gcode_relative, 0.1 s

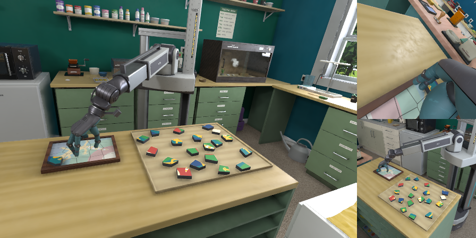R 758 -208 62, -1 -1 -100, 79 -62 0, 64, tips 15 8 122, 24 87 123, 7 87 123, -9 30 78, -18 32 69. Base. Camera 1405 136 490, -92 0 -38, -4 100 9

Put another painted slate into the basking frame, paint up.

G91 G1 X-6.4 Y16.0 Z-0.6 A0.1 B-0.1 C4.1 S64.7
